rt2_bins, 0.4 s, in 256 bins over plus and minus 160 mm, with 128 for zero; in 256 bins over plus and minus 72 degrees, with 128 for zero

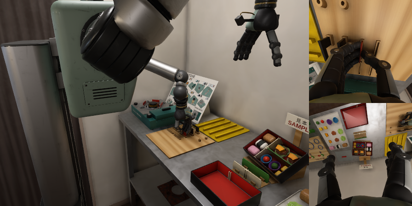R 550 -102 1334, 0 0 -100, 0 100 0, 126, tips 0 -75 145, 23 74 147, 0 74 147, -23 74 147. L 490 284 888, 10 1 -99, -99 -14 -10, 0, tips 0 8 145, 23 -7 147, 0 -7 146, -23 -7 146. Base. Camera 8 -621 1432, 31 89 -34, 94 -34 -3

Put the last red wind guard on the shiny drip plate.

0 128 128 128 128 128 128 0 128 128 128 128 128 128 128 128 128 128 128 128 121 151 169 128 128 136 255 128 128 128 128 128 128 128 128 128 128 128 128 128 128 128
